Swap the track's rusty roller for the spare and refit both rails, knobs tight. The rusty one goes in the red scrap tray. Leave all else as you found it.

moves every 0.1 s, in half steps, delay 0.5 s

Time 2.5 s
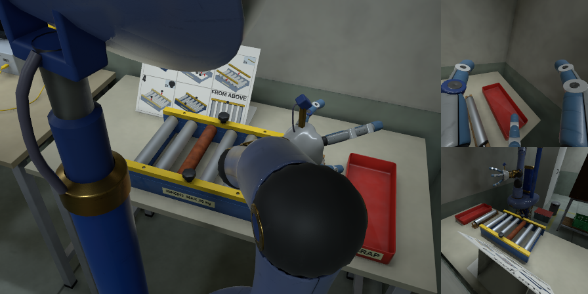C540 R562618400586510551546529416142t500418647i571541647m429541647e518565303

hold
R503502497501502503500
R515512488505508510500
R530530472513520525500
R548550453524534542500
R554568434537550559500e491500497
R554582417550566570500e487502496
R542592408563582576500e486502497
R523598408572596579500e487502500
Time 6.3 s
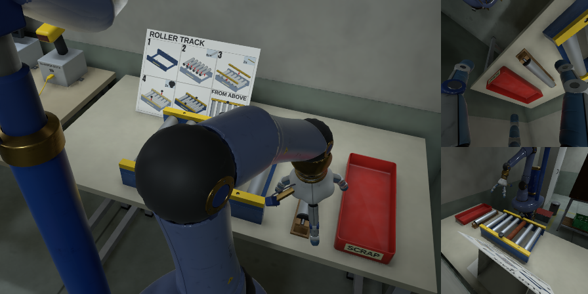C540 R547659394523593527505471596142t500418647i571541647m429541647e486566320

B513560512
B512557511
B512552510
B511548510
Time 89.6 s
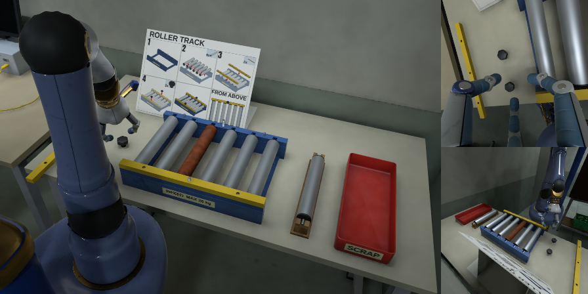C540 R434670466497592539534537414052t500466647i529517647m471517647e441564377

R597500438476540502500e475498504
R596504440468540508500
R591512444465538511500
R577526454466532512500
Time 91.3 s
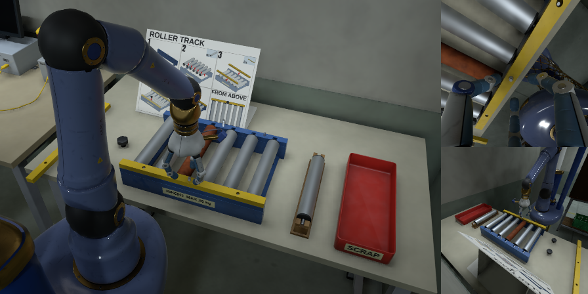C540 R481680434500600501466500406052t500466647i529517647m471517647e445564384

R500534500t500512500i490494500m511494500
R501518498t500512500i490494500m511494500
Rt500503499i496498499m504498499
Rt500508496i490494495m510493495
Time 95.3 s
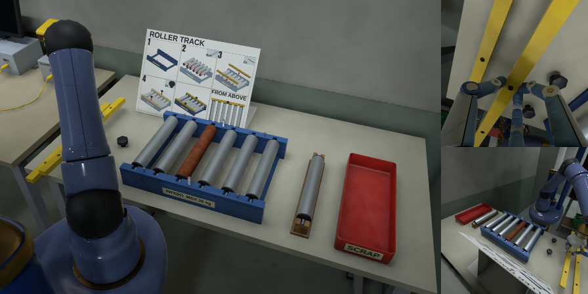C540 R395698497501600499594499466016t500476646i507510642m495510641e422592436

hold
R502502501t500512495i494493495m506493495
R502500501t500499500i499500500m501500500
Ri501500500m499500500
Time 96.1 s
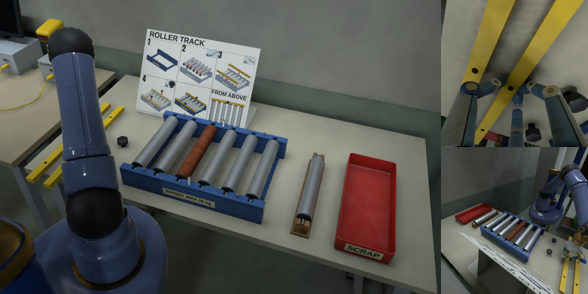C540 R395706497499600500594500467018t500475646i507511642m494511642e421595438

Rt500491501i517504504m481506504
Rt500491501m484503504
Ri509501503
R500496500t500496500
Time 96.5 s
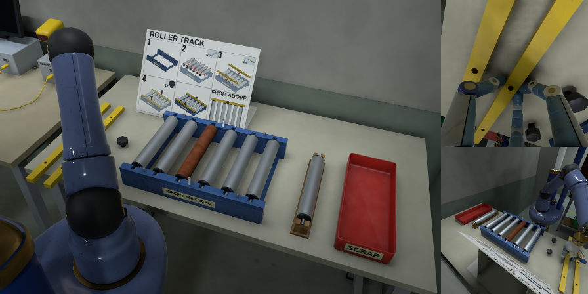C540 R395706497500600500594500467021t500473646i509512642m492512642e421595438

R500478500
R503456499504500501500t500496499i505502500m495502500
R508428496513500504500t500493500i510505500m490505500
R520408492525500508500t500490500i513507500m487507500
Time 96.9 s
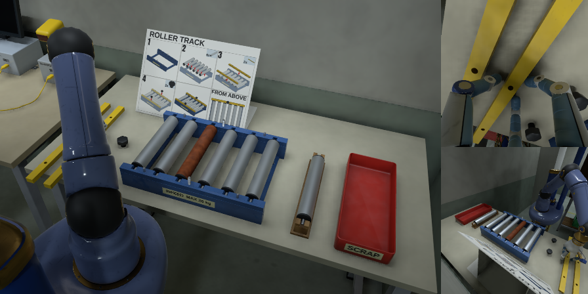C540 R395706497500600500594500466047t500464647i525516646m475516646e421595438

R541404486535500510500t500493500i510506500
R562414479539500509500t500497500
R583432473538500507500
R595450469533502503500
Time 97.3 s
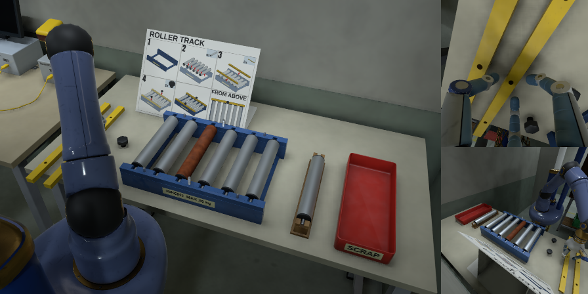C540 R395697497498600504594503467056t500460646i530517647m471517646e423589433

R603468470522502497500
R605480470513502492500
R607490471506502489500
R608496469499502489500
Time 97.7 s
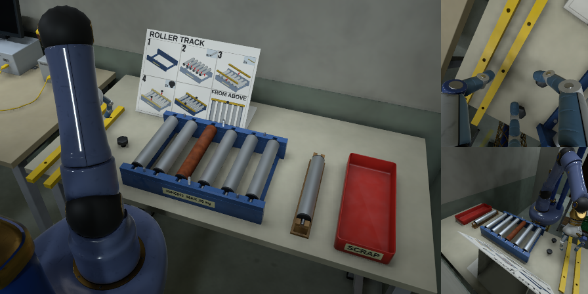C540 R410678493492594533593519470075t500454646i539523647m461523646e432573412

R610498470498502489500
R610500470498504487500
R607500471498504487500
R607500471496504486500
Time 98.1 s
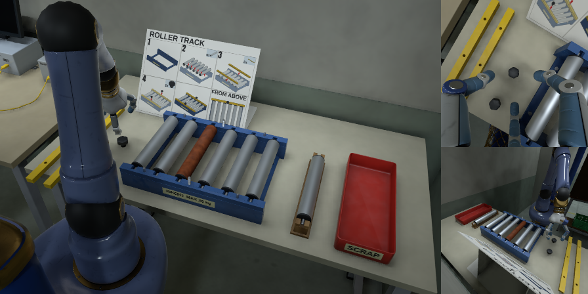C540 R429674488496591542594518470075t500454646i539523647m461523646e438567398

R610500470494504487500
R610502470491502489500
R607508471491502490500
R602516473491502495500
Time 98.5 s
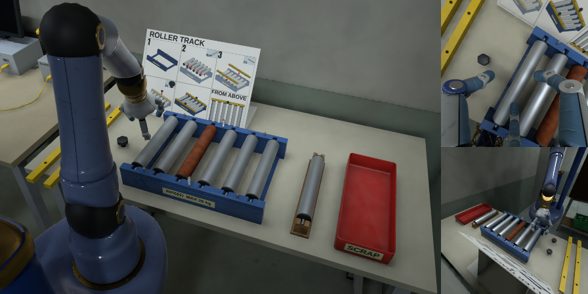C540 R455674481505591541594509468075t500454646i539523647m461523646e442566393

R581530479494502498500
R558542484496500501500
R530540491497500501500
R512530496
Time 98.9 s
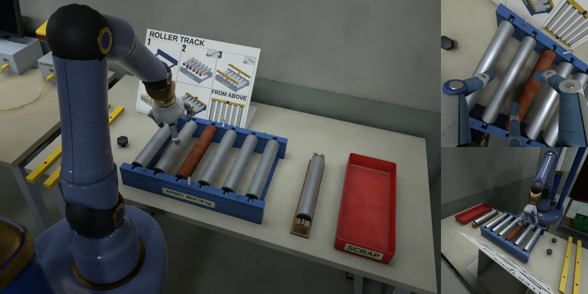C540 R475675475512592537594501467075t500454646i539523647m461523646e446566393

R503516499
hold
hold
hold
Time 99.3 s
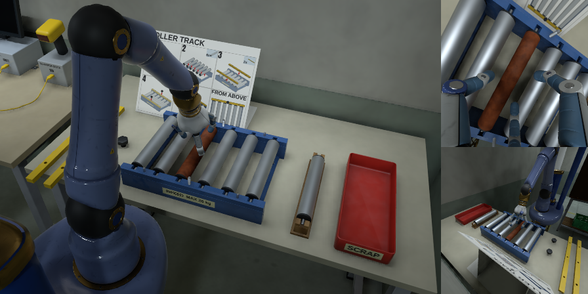C540 R488683471511594533594500466075t500454646i539523647m461523646e452568399

hold
R500514500
R500528500
R500538500
R500538500t500503500i498499500m502499500
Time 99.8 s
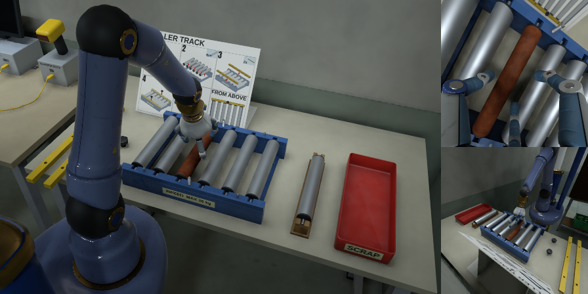C540 R488684471512594533594500466075t500454646i539523647m461523646e453569400

R500532500t500508500i493496500m507496500
R500522500t500512500i490494500m510494500
R500510500t500512500i490494500m510494500
Rt500512500i490494500m510494500
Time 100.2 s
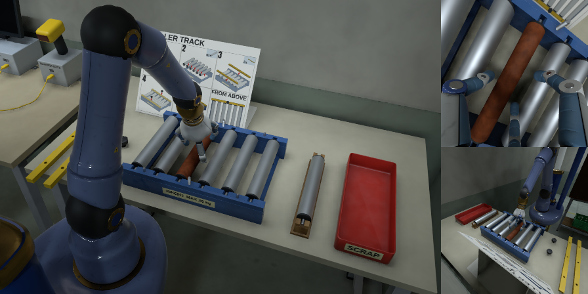C540 R488689471512594533594500466075t500454646i539523647m461523646e455570403

Rt500498500i490494500m510494500
R503500499t500503499i497498499m502499499
Rt500510497i492494496m506496497
Rt500519495i488491494m512493494
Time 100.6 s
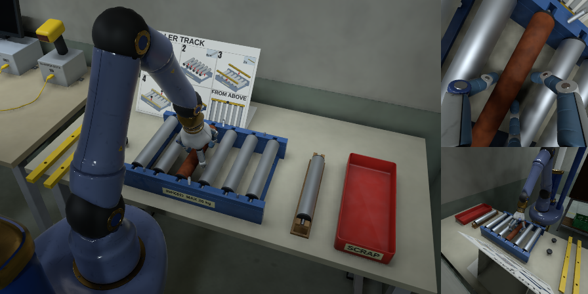C540 R488694471512594533594500466054t500464647i530517647m470517646e457572406

Rt500520494i487490494m514492494
Rt500521493i488489494m513491494
Rt500520493i491488495m509490495
Rt500519494i493488496m506489496
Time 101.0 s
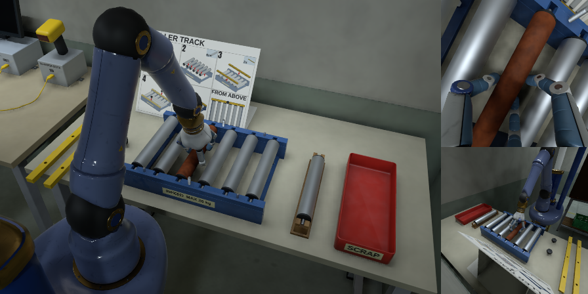C540 R488695471512594533594500466046t500464647i525515646m476514645e458572407

R501494498
R500480500
R503460499i494487496m505488496
R512436496
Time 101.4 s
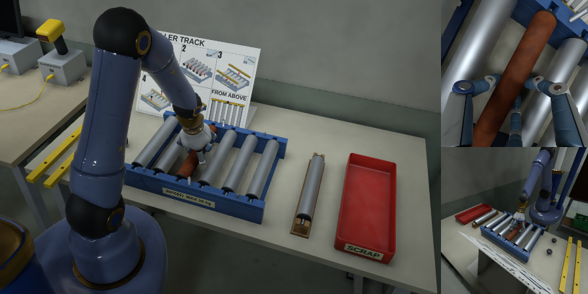C540 R488695471512593533594500466038t500465647i519515644m482514644e458572407

R524424491i495486496m505487496
R554432483499500497500
R586454472497500495500t500520493i497486496m504487496
R605476466497500495500
R610492463498502493500
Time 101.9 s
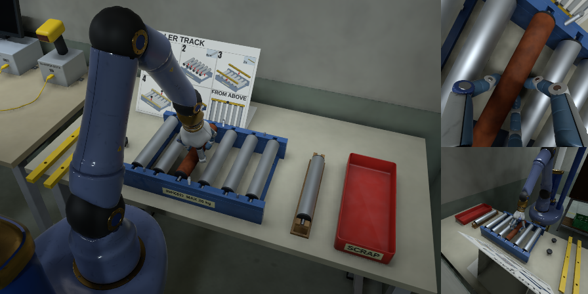C540 R489690471512593533594500466038t500465647i519514645m482513644e454570402

R610496463498502493500i498486497m503487496
R608498463498500493500e548514501
R608498463498500493500e551516500
R610498463498500493500i499486497m502487496e550518502
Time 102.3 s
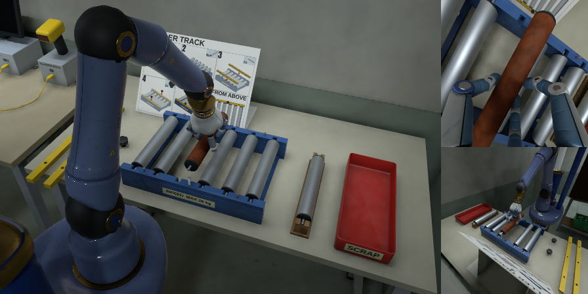C540 R505678466514594532594497467038t500465647i519514645m482512644e456568397

R608498463496500492500e552522503
R608498463497502490500
R608498461499502491500
R608498463498500493500
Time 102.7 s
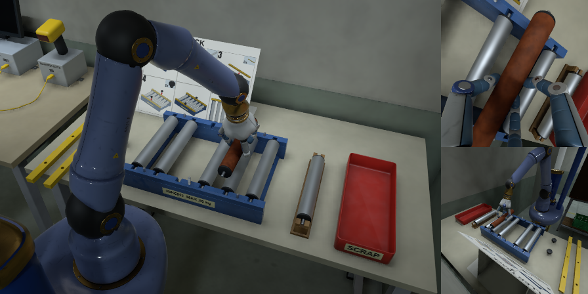C540 R525677459518593531594493466038t500464647i520513645m482512644e465571397

R610498463498500493500
R610498463499500491500
R608498463499500491500
R608498463498500493500
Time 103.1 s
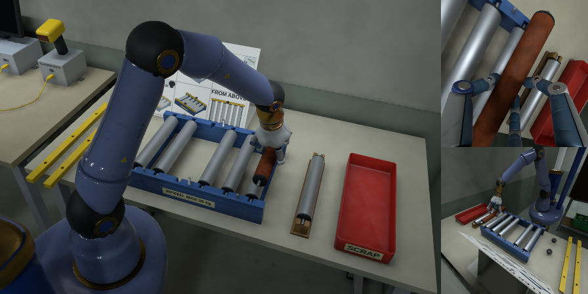C540 R548677451523593529593487466038t500464647i520513645m481512644e477576398

R608498463498502493500
R608498463499502491500
R608502463499500491500
R603508465499500491500
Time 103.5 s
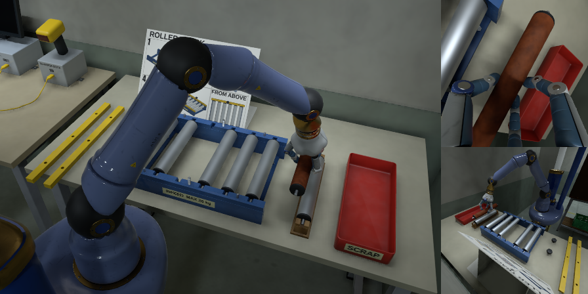C540 R571678443527592527593482467038t500464647i520513645m481512644e489584398

R588520471
R569530477500502494500
R542536487
R521532494
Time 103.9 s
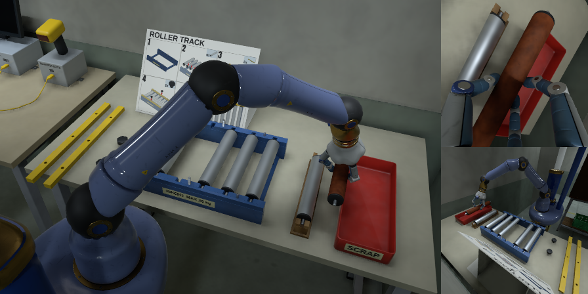C540 R596678434532591525592477467038t500464647i520513645m481512644e502596397

R506516500
R500504500
R497498501
hold
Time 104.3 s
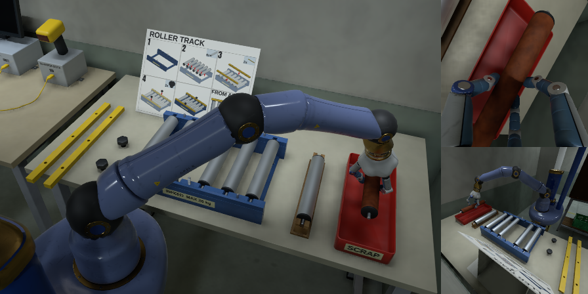C540 R611683429534591524591474467038t500464647i520513645m481512644e512611395

hold
Rt500522492i500487497
R498496499
hold
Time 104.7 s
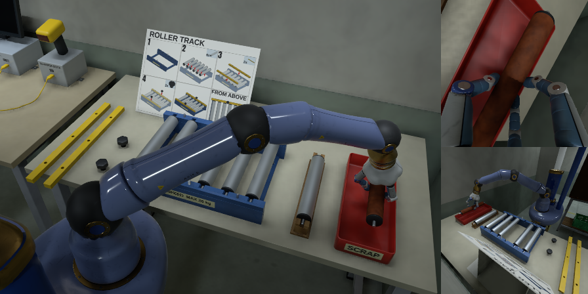C540 R613687429535590525591474467038t500464647i520513645m481512644e513613395

hold
R501512496503498499500
R507528492503496499500
R508542490503496499500
R504542493
R499542497
R498538499
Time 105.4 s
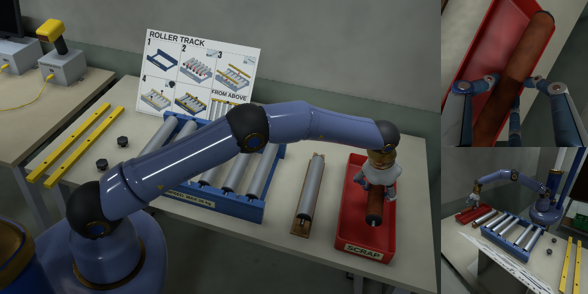C540 R612687429536590525590473467038t500464647i520513645m481512644e513613395

R498532499
R499520497
R499508497
hold
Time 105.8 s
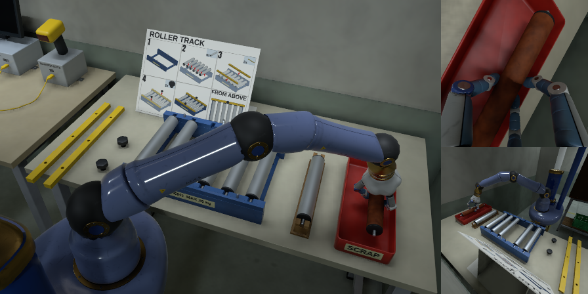C540 R614697428536589527591473468038t500464647i520513645m482512644e516617394

hold
R500500500500500500500t500511497i499495499m502495499
Rt500499500i499500500m500499500
R500498500i501500500m499500500
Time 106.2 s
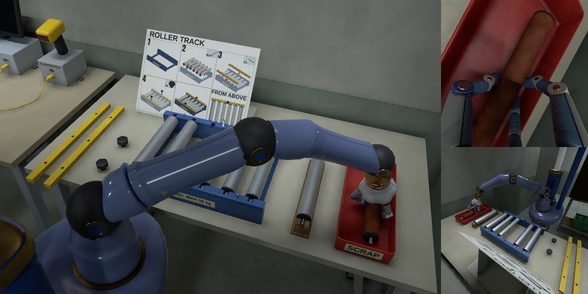C540 R614702428536589527591473468038t500464647i520513645m482512644e516619394

Rt500498500i502500500m498500500
Rt500498500i503500500m498500499
Rt500497500i504500500m498500500
Rt500491500i514506501m486506501
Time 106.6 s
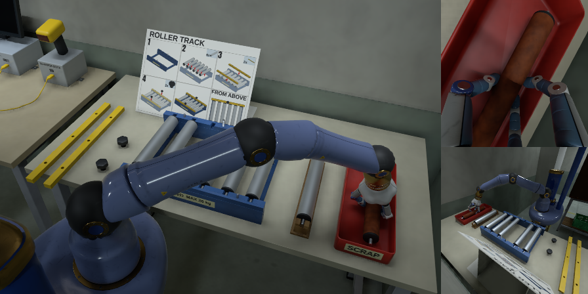C540 R614702428536589527591473468039t500464647i520514645m481513645e517619394

Rt500490500i516507501m482509502
Rt500490500i512506501m486507502
Rt500492500
Ri501500500m499500500
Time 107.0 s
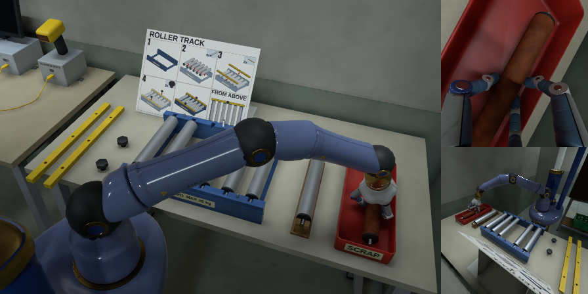C540 R614701428536589527591473468044t500461647i522515645m479514644e517619394

R500490500t500495500
R500470500t500493500i503501500m497501500
R495440503498500499500t500497500i504502500m496502500
R490416505496500499500t500502500
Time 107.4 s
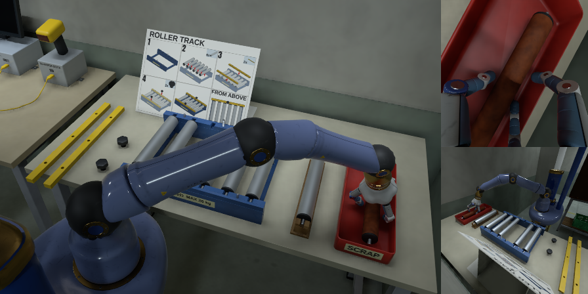C540 R614701428536589527591473468071t500453646i536521646m464521647e517619394

R463422515487502500500t500506500
R430448525481506500500t500506500
R404472533481506500500
R395486534489502502500
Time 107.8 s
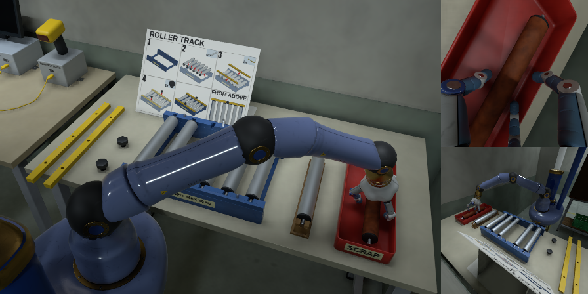C540 R613695428536589527591473468077t500448646i538522646m462522647e515616394

R394496532497500508500
R396502532508500509500
R405506531512498508500
R420512524514498509500
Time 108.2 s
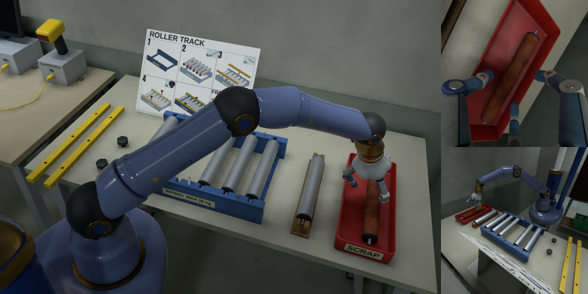C540 R598683433537591516590469468076t500454647i540523646m460523646e504600401

R441518518512498508500
R465520509509498505500
R484516505
R493508502
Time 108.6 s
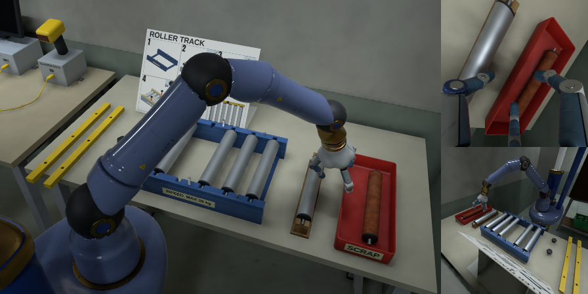C540 R578684439533592521591474468076t500454647i540523646m460523646e492588402

hold
hold
hold
hold
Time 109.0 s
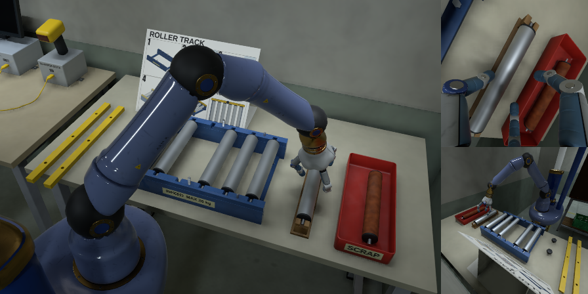C540 R571687441531591526592479467076t500454647i540523646m460523646e490585399

hold
R500502500
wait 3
R503514499
R503530497500502500500
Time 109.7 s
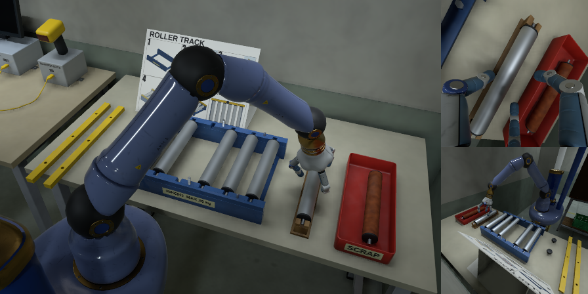C540 R571687441530592526592479467076t500454647i540523646m460523646e490585399

R503542497
R501544498t500503500i498499500m502499500
R500538500t500508500i493496500m507496500
R499526502t500512500i490494500m510494500
R500512500t500512500i490494500m510494500
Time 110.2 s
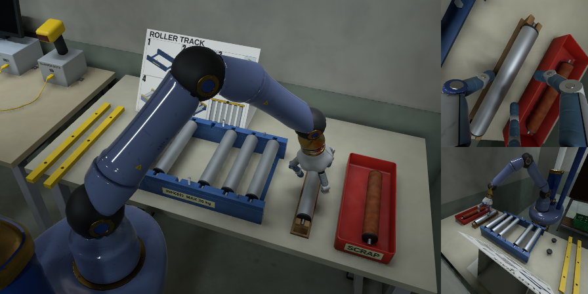C540 R571689441530592526592479467076t500454647i540523646m460523646e492587399

Rt500512500i490494500m510494500
R501500498t500499500i490494500m510494500
Rt500502499i498499500m502499500
Rt500508497i494495497m505497497
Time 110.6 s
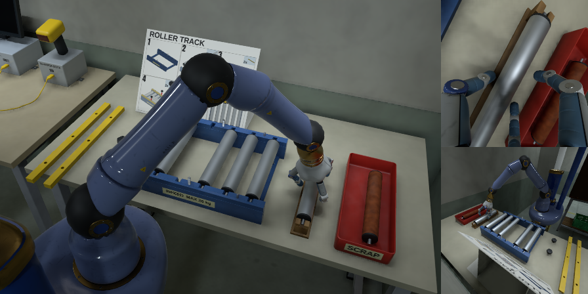C540 R572698441530592526592479467064t500461647i535520646m465520647e495590400

Rt500517495i490492495m510494495
Rt500520494i485489493m516491493
Ri487489494m513491494
Rt500520494i490488495m511490495
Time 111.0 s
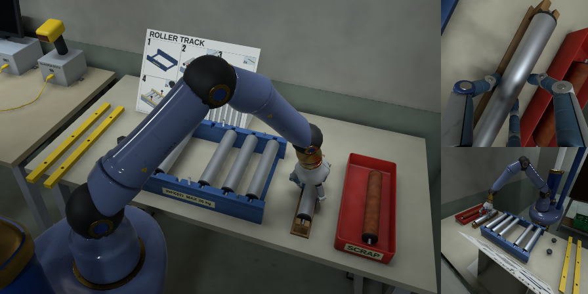C540 R572699441531592526592479466048t500464647i527516647m474514647e495590400

Rt500519494i493488496m507489495
Ri494487496
hold
R500494500i495487496m506488495
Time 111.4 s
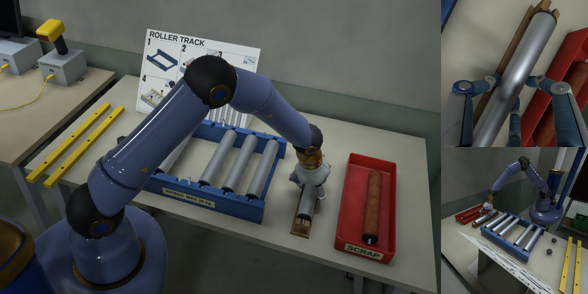C540 R572699441531592526592479466040t500466647i521516644m480514644e495590400

hold
Ri496487496m505488496
hold
hold
R498478499t500520493i497487497m504488496
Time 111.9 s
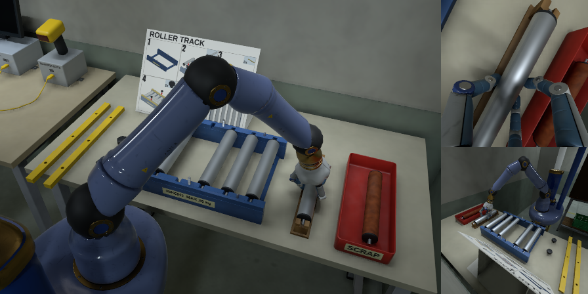C540 R572699441531592526592479467039t500466647i520515644m481513644e495590400

R498458499
R496434501i498486497m503487497
R488416504499500502500
R459414514501500504500
R430428525503500505500e441454488
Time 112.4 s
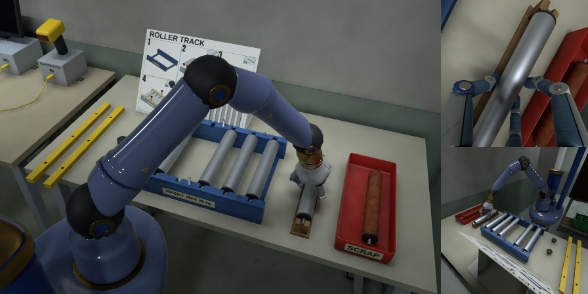C540 R572699441531592526592479467039t500465647i520514644m481513644e495589400

R408456534502500507500i499486497m502487496
R397476537501500509500
R392490539501500509500
R390496539503500510500
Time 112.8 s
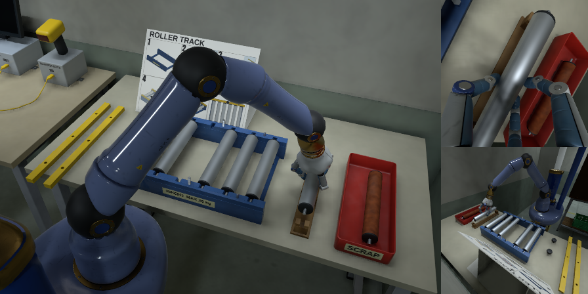C540 R568682442530592526592480466039t500465647i521514645m481512645e486582399

R390498539503500510500
R390498539503498510500
R390496539503498510500
R392496539502500507500
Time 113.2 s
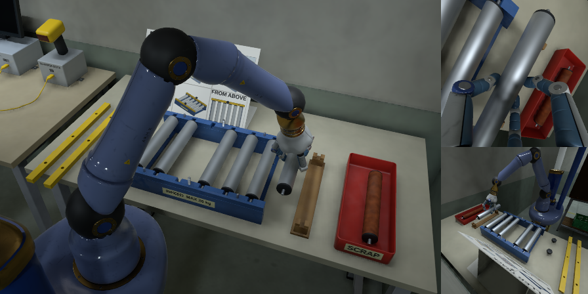C540 R548676450526593528593484466039t500464647i521513645m481512644e473574398

R394496538502500507500
R392498539503500510500
R394502538503500510500
R399506536501500509500
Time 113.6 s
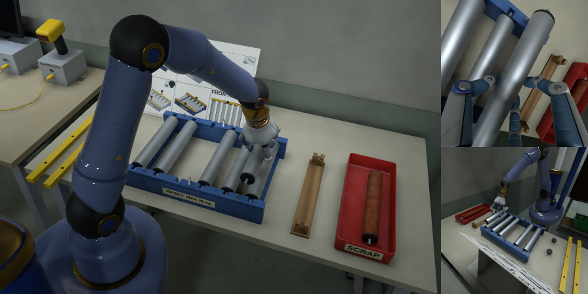C540 R528677457521593530594490466039t500464647i521513645m481512644e463570397

R416518531502498507500
R435530522503500505500
R465532511
R486526504
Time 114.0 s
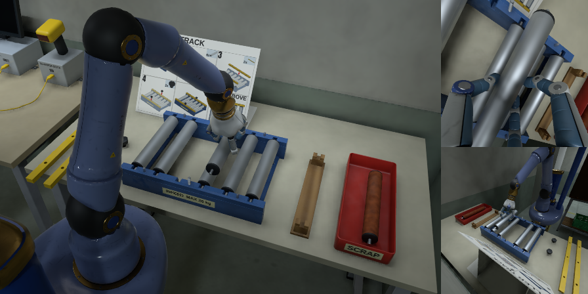C540 R502677466516593532594496466039t500464647i521513645m481512644e454568396

R498514499501498503500
hold
Rt500522492i499487497m501488497
R498496499
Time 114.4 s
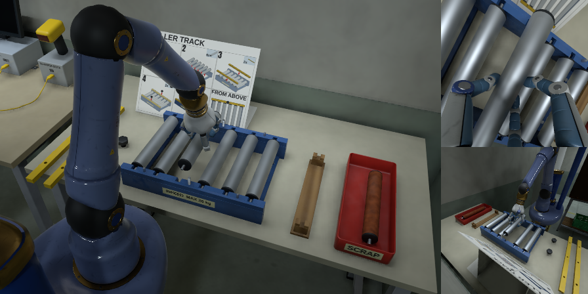C540 R489682471513594533594499465039t500464647i521513645m481512644e452568399

hold
hold
hold
hold
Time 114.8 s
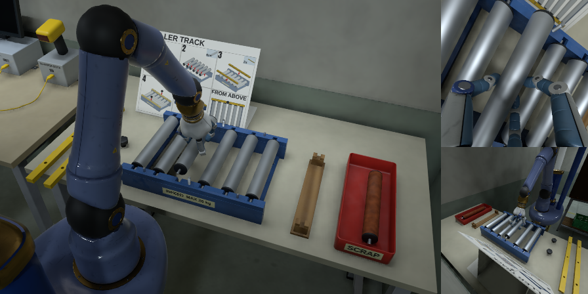C540 R488685471512594533594500466039t500464647i521513645m481512644e453569400

hold
R500500500
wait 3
R502510501502502501500
R503526503503504499500
